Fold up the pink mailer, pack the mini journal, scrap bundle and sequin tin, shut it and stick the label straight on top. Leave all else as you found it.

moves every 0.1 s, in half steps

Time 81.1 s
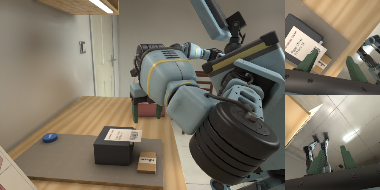C517 R568565551520597486555500583041e632524568 L505566383498598520595496531072e537540307

L498494404504538504500
L498494404504536504500e581516468
L498500406504536504500e579494474
Re500500500 L498510414502536504500e576482477
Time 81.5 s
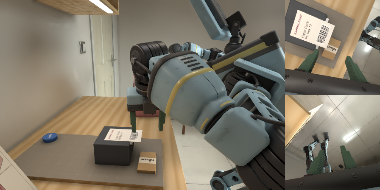C517 R568565551520597486555500583041e632524568 L505565362501597524600498504068e554544301

L499540448502524504500e562480485
L500562484500512502500e536492493
L500548500
hold
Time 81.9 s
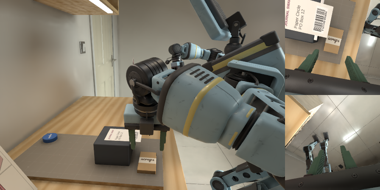C517 R568565551520597486555500583041e632525568 L505575356502597524600500492068e563542299

hold
hold
L502522504500504500500
L502546508500506500500
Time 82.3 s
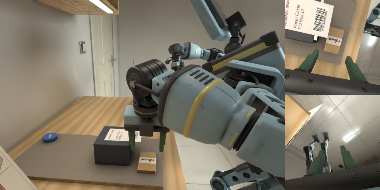C517 R568565551520597486555500583041e632525568 L505576356502597524600500491068e563542298

L502556510
L502556512
L502552512e504504498
L500548512e498506500
